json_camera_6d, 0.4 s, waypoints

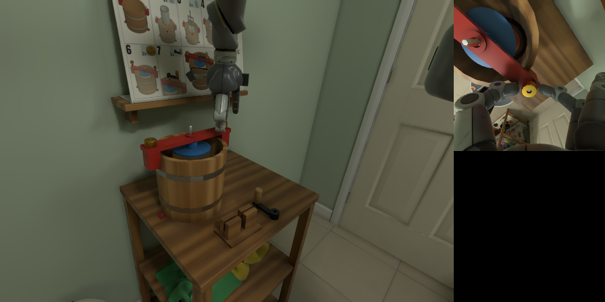R -13 -75 663, -5 89 46, 10 -45 89, 35, tips 0 -30 158, 30 124 158, 0 28 160, -30 124 157. Base. Camera 438, 5 -90 -42
{"arm": {"position": [-0.013, -0.075, 0.663], "rotation": [-0.994, -0.086, 0.063, 0.095, -0.454, 0.886], "gripper": 0.035, "thumb": [0.000, -0.030, 0.158], "index": [0.030, 0.124, 0.158], "middle": [0.000, 0.028, 0.160], "ring": [-0.030, 0.124, 0.157]}, "base": [0.000, 0.000, 0.000]}

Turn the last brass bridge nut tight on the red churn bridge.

{"arm": {"position": [-0.013, -0.075, 0.663], "rotation": [-0.705, 0.269, -0.656, -0.705, -0.372, 0.604], "gripper": 0.034, "thumb": [0.000, -0.029, 0.158], "index": [0.030, 0.125, 0.157], "middle": [0.000, 0.027, 0.160], "ring": [-0.030, 0.123, 0.158]}, "base": [0.000, 0.000, 0.000]}
